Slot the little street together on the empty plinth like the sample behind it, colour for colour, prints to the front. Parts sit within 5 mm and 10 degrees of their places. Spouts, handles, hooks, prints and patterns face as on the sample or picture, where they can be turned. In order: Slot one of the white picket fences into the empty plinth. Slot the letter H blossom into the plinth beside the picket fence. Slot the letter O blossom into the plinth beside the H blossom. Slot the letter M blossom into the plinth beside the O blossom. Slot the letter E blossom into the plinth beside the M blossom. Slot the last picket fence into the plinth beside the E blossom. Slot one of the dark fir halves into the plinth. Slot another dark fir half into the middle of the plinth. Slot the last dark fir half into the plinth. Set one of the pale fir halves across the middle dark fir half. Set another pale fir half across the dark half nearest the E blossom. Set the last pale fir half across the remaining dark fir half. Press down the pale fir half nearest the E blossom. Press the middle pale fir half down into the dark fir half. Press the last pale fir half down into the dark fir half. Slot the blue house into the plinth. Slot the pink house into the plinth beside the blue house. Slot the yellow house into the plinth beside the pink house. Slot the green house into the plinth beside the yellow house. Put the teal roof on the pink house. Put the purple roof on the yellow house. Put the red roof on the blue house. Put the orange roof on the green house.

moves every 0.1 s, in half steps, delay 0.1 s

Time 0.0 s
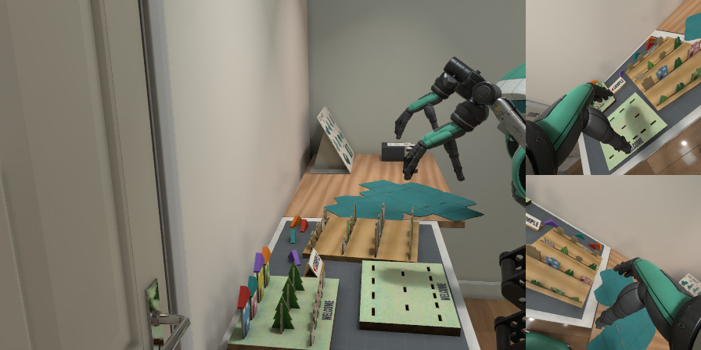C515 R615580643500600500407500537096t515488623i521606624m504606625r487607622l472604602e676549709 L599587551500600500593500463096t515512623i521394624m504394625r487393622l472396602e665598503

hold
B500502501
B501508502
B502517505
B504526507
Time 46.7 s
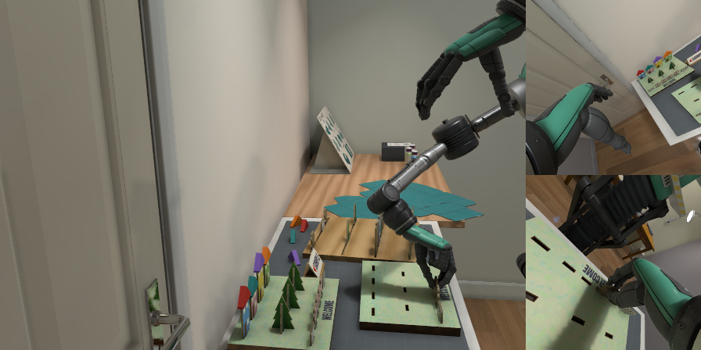C515 R592642523501595469598492481002t514539625i525556626m505557626r490543556l478542551e624572592 L574532442500600501598500481096t515512623i521394624m504394625r487393622l472396602e647543406

Rt500494500i500505500m500506500r500499502l500499501
Rt501491499i500505499
Rt501493500i499504500m501503500r500498506l500499504
Rt501497500r500499504l501498505
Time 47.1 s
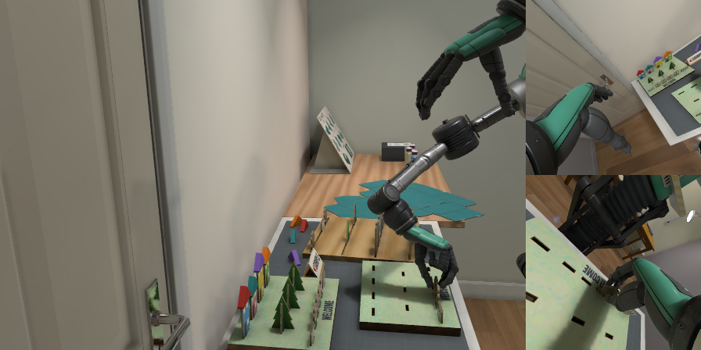C515 R592642523501595470598493481014t514533624i524561625m505562626r490542557l478541551e625572592 L574532442500600501598500481096t515512623i521394624m504394625r487393622l472396602e647543406

R500494500l501499506
R500482500r500500502
R497470504500506500500l501500503
R494460509500518500500r500500502e497486542
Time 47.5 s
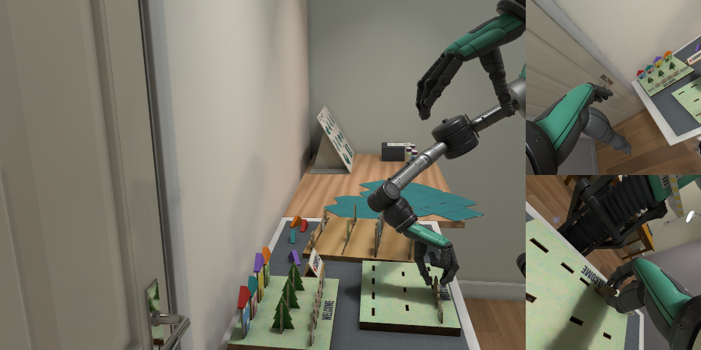C515 R592639523501595470598493480016t515531624i524562626m506562626r490541562l478539558e624572592 L574532442500600501598500481096t515512623i521394624m504394625r487393622l472396602e647543406

R485460521500536500500r500500502
R474468538502550500500r500500502l500500501
R465476550502558500500r500500502
R462482554500562500500
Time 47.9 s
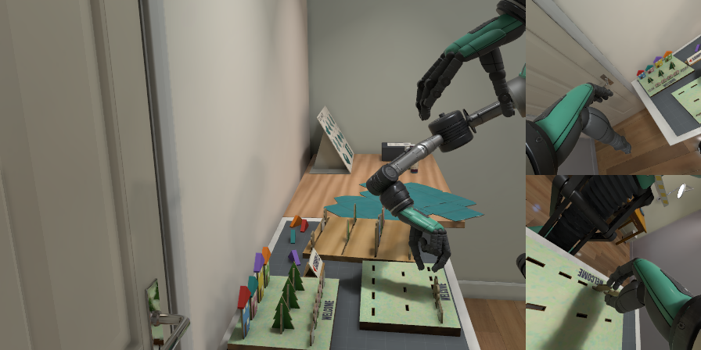C515 R588632528493596472589493455016t515531624i524562626m506562626r490541564l479539559e625570604 L574532442500600501598500481096t515512623i521394624m504394625r487393622l472396602e647543406

R460486555500562500500r500499501
R460490553500562500500r500499501e533494566
R460490553502562500500e532490562
R460492553502562500500e531490555
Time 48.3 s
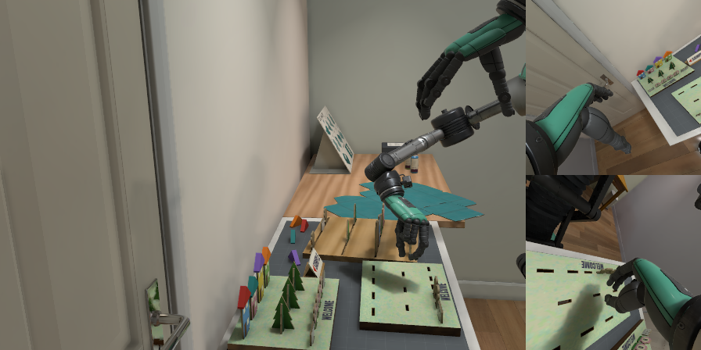C515 R579630540481596478561494421016t515531624i524562626m506562626r490540566l479539560e632570618 L574532442500600501598500481096t515512623i521394624m504394625r487393622l472396602e647543406

R458494555502562500500e533492550
R458494555500562500500e530490543
R459496553500562500500e527488538
R459498553502562500500
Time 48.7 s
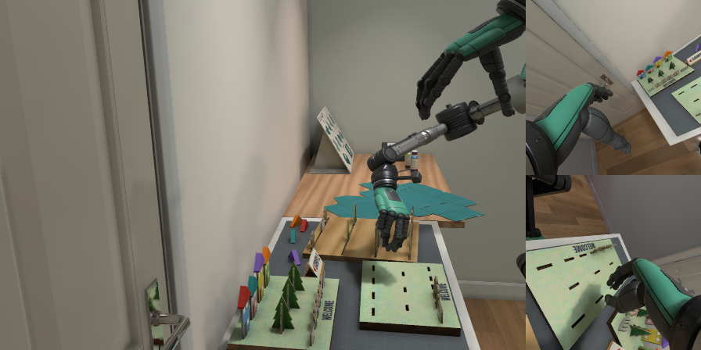C515 R570628551474596489522494403016t515531624i524562626m506562626r490540566l479539560e638568629 L574532442500600501598500481096t515512623i521394624m504394625r487393622l472396602e647543406

R459498553502560500500
R456496554502560500500
R456498554500562500500
R459498553500562500500
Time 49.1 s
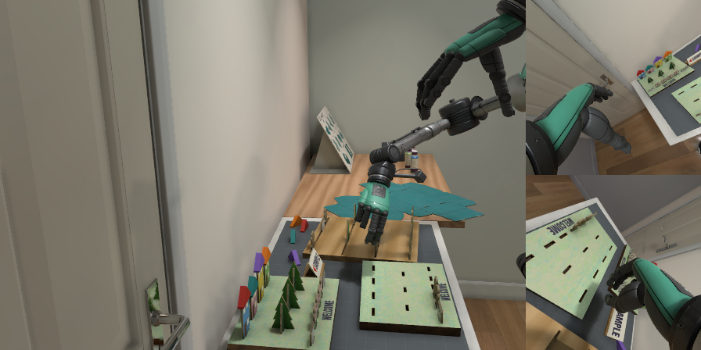C515 R561628562472596501479495402016t515531624i524562626m506562626r490540566l479539560e642565635 L574532442500600501598500481096t515512623i521394624m504394625r487393622l472396602e647543406

R459500553500562498500
R457500552502562498500
R455502552502564498500
R457502552500564500500
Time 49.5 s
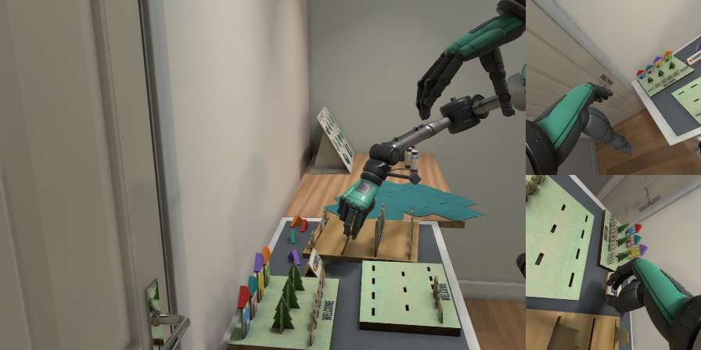C515 R553628573476596513440496420016t515531624i524562626m506562626r490540566l479539560e643564636 L574532442500600501598500481096t515512623i521394624m504394625r487393622l472396602e647543406

R456502554500564500500
R454504556500562498500
R454504554500562498500e477510473
R454504554502562498500e474508468
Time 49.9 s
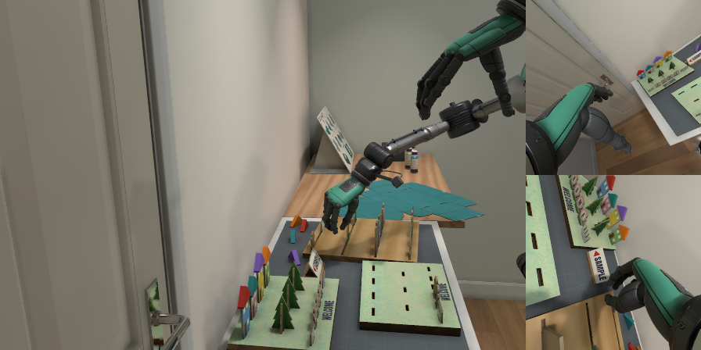C515 R544628585485597521412497453016t515531624i524562626m506562626r490540566l479539560e642567633 L574532442500600501598500481096t515512623i521394624m504394625r487393622l472396602e647543406

R454506554502564498500e469508461
R456508554500564498500e467508454
R457510552500562500500e463504450
R459512551500560500500
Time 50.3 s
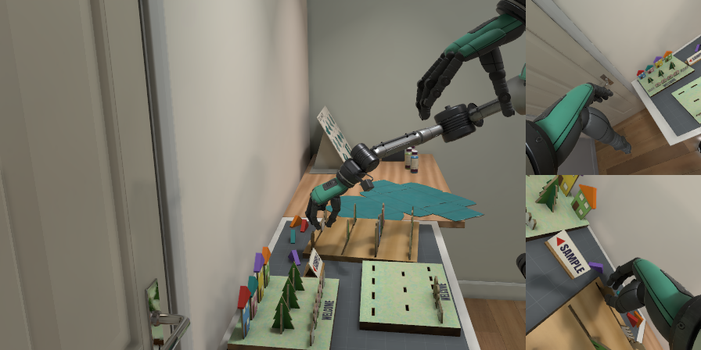C515 R535630596497597525400498496016t515531624i524562626m506562626r490540566l479539560e636569626 L574532442500600501598500481096t515512623i521394624m504394625r487393622l472396602e647543406

R465516542500552500500
R476516530502538498500
R489514516502524498500
hold
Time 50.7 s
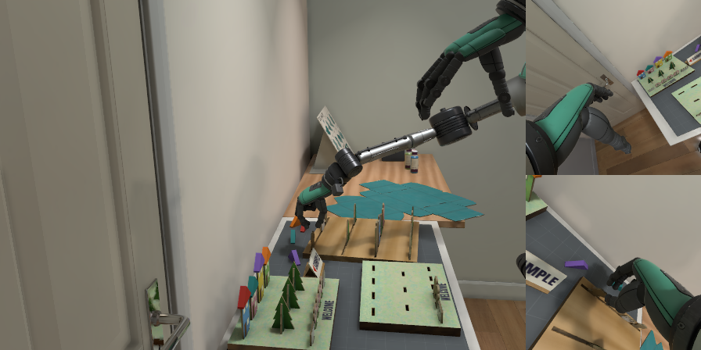C515 R529633604505597525404498528016t515531624i524562626m506562626r490540566l479539560e629569615 L574532442500600501598500481096t515512623i521394624m504394625r487393622l472396602e647543406

R502502502
R502500500500500500500
hold
R500502500
R500504500
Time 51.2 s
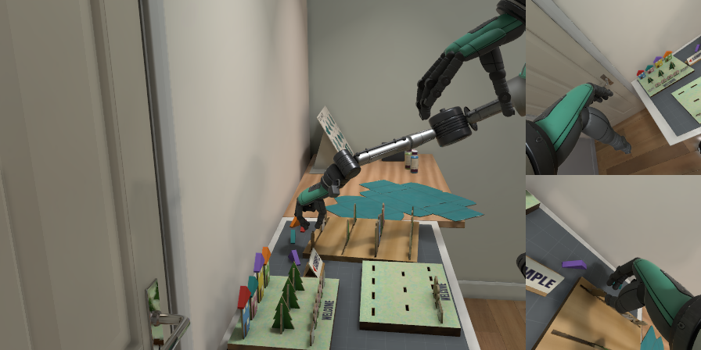C515 R529633604506597525405498530016t515531624i524562626m506562626r490540566l479539560e628569613 L574532442500600501598500481096t515512623i521394624m504394625r487393622l472396602e647543406

R500510500
R502514500500500498500
R502522500
R500528500
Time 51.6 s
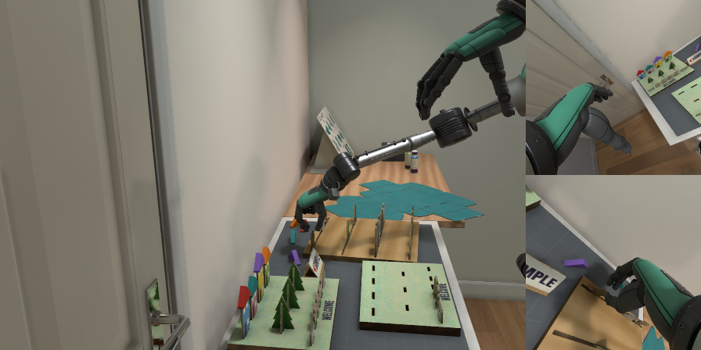C515 R529636604507597525405499530016t515531624i524562626m506562626r490540566l479539560e628569612 L574532442500600501598500481096t515512623i521394624m504394625r487393622l472396602e647543406

R500530500t500505500i500494500m500494500
R500522500
R500514500t500505500i500494500m500494500
Rt500505500i500493500m500494500
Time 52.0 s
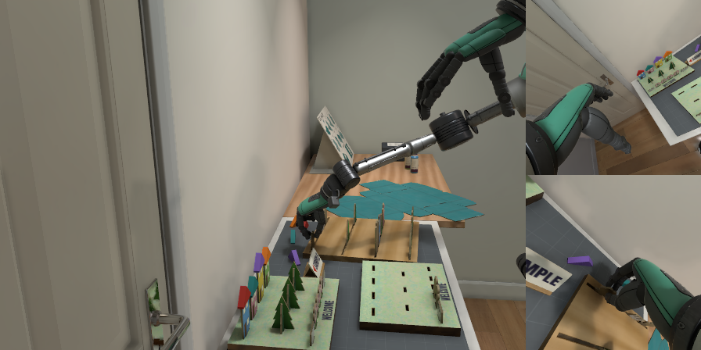C515 R529641604507597525405499530007t515535624i524557626m506557626r490540566l479539560e628571609 L574532442500600501598500481096t515512623i521394624m504394625r487393622l472396602e647543406

Rt500505500i500494500m500494500
Rt500505500m500495499
Rt501505498i499497498m500498498
Rt501510496i499495498m500496497r500501498l500500498
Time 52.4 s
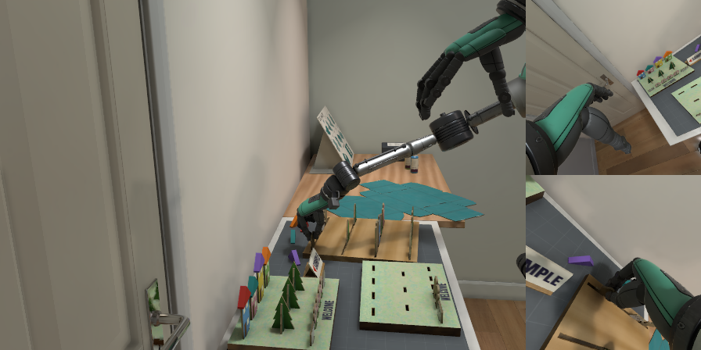C515 R529641604507597525405499530001t515537625i524553626m506553626r490540566l479539560e628571609 L574532442500600501598500481096t515512623i521394624m504394625r487393622l472396602e647543406

Rt502515494i498494497m499494496r500500497l501500497
Rt502514495
Ri498492497m499493496r500500497l501501497
R500492500m500493497r500500497
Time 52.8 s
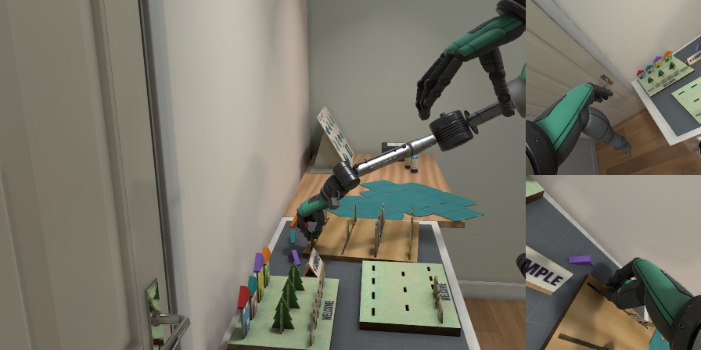C515 R529642604507597525405499530000t515539624i524553626m506553625r491540563l479539557e628571609 L574532442500600501598500481096t515512623i521394624m504394625r487393622l472396602e647543406

R500482500l500500498
R505472495498490500500r500500497l500500498
R518470483498472500500
R530472472500456500500r500500497l500501498
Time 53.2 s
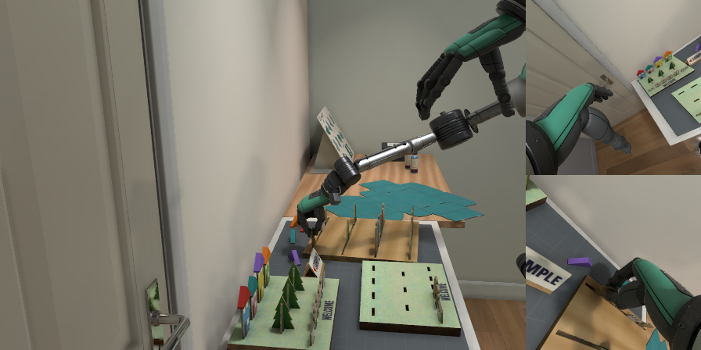C515 R529638603506597525403499526000t515538624i524552626m507553626r491540560l479540554e628570611 L574532442500600501598500481096t515512623i521394624m504394625r487393622l472396602e647543406

R541478461500444500500e541496570
R546484456500440500500e540492565
R546488454498438500500i498493497r499501499l500501498e539490559
R546492454498440500500e535490548
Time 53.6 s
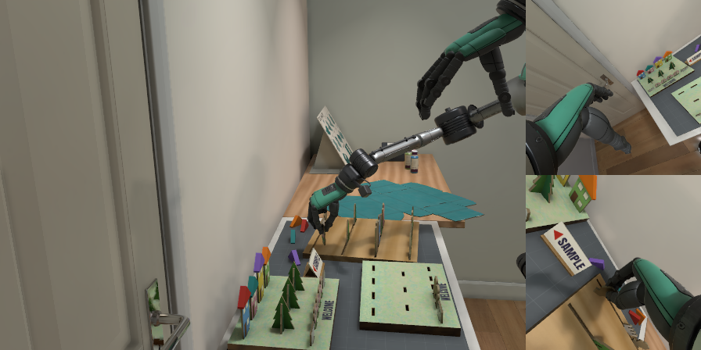C515 R537633596495597526401498488000t515538624i524552626m507553626r491540558l479541552e636570625 L574532442500600501598500481096t515512623i521394624m504394625r487393622l472396602e647543406

R546490454498440500500e530486541
R546490454498438500500r500502499e525482536
R546492454498438500500e520482531
R544494456498438502500e515482526
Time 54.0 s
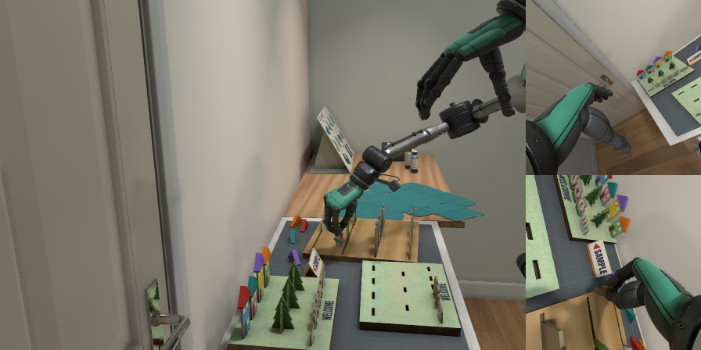C515 R546632586485597521415498447000t515538624i524552626m507553626r490542556l478542551e642567633 L574532442500600501598500481096t515512623i521394624m504394625r487393622l472396602e647543406

R544494456498438502500
R544494456498440500500
R544492456498440500500
R544494454498438500500
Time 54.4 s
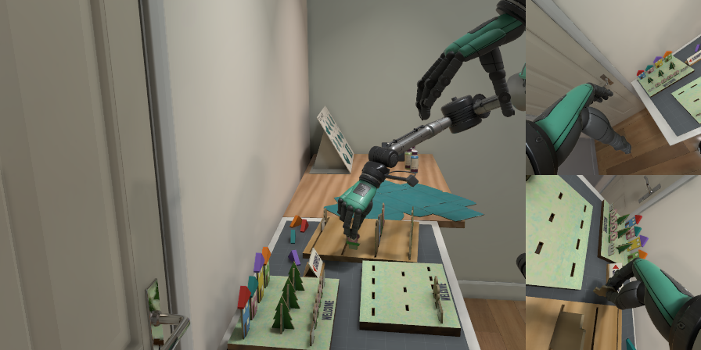C515 R555630577477597512444497417000t515538624i524552626m507553626r490542556l478542551e645564638 L574532442500600501598500481096t515512623i521394624m504394625r487393622l472396602e647543406

R544496454498438500500
R542496456498438500500
R542496456498438500500
R542496454496438499500
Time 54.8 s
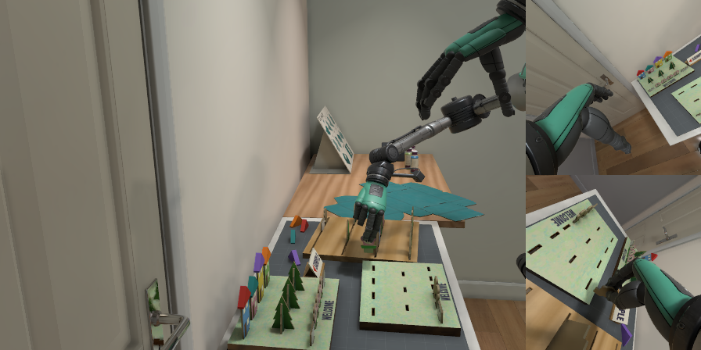C515 R563630569474596503479497402000t515538624i524552626m507553626r490542556l478542551e645564638 L574532442500600501598500481096t515512623i521394624m504394625r487393622l472396602e647543406

R542496454496440497500
R542498456498440498500
R544498456500438500500e472506470
R542500456498438500500e470502467
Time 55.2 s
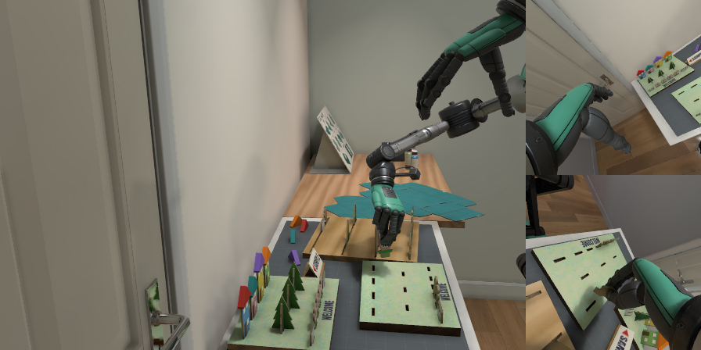C515 R573629558476596489526495404000t515538624i524552626m507553626r490542556l478542551e642567633 L574532442500600501598500481096t515512623i521394624m504394625r487393622l472396602e647543406

R540498455498440500500
R540500455498440498500
R542500456500440498500
R542502454500440498500
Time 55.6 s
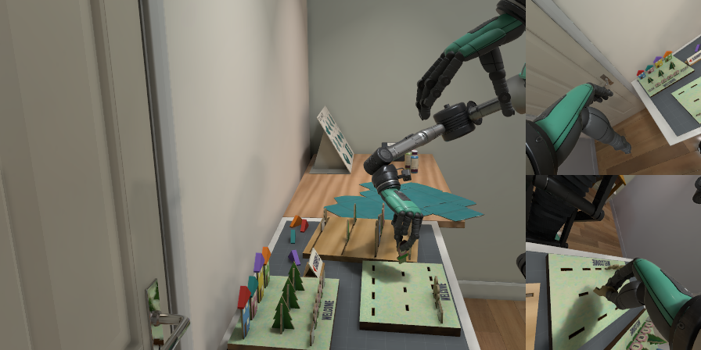C515 R581629549484596479564494424000t515538624i524552626m507553626r490542556l478542551e636568626 L574532442500600501598500481096t515512623i521394624m504394625r487393622l472396602e647543406

R540502453500440500500
R540506455498440500500e467498444
R539508457498442498500e467496440
R532510464500450498500
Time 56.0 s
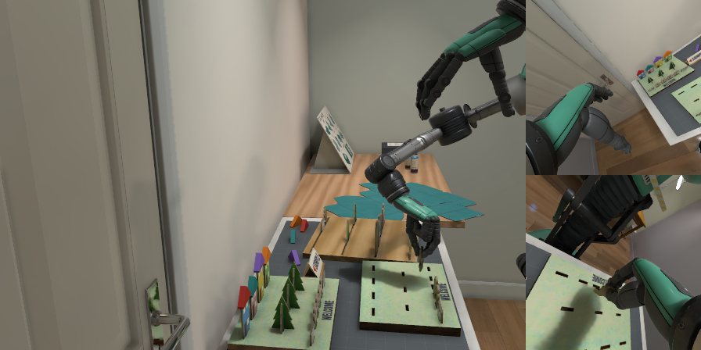C515 R590630539494596473590494457000t515538624i524552626m507553626r490542556l478542551e629568615 L574532442500600501598500481096t515512623i521394624m504394625r487393622l472396602e647543406

R522514474500462500500
R513512486500476500500
hold
hold
